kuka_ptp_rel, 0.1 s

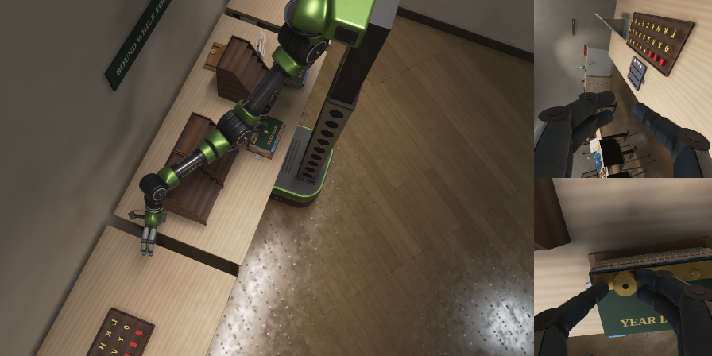R joints -76 7 79 8 -47 167, 189 264 86, 0 0 -100, -8 -100 0, 30, tips 0 -24 145, 12 23 147, -12 22 146. L joints 59 39 55 -18 -71 47, 358 924 300, -19 91 -37, 13 -35 -93, 18, tips 0 18 146, 12 -17 147, -12 -17 147. Torso joints 836. Base. Camera -12 1059 1723, 5 -35 -94, -94 -33 7

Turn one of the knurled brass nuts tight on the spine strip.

R: GRIP(33.8)
R: SET_index({index_x 0.0, index_y -1.4, index_z 0.0})
L: GRIP(17.6)
